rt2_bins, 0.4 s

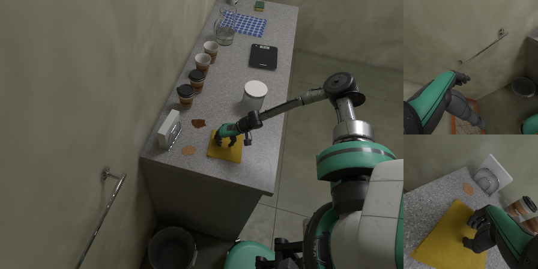R 361 -492 927, -1 -1 -100, 100 2 -1, 30, tips 15 24 124, 21 68 125, 4 68 125, -12 70 122, -27 72 109. L 319 192 1331, 0 0 -100, -100 0 0, 96, tips 15 12 123, 21 -106 124, 4 -106 125, -13 -107 122, -28 -104 102. Camera 370 199 1950, 9 -57 -81, -98 -20 4

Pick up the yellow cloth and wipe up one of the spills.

0 159 100 127 127 128 136 172 128 129 129 128 128 128 128 128 129 128 128 128 128 128 128 128 128 128 128 128 128 0 128 128 128 128 128 128 128 128 128 128 128 128 128 128 128
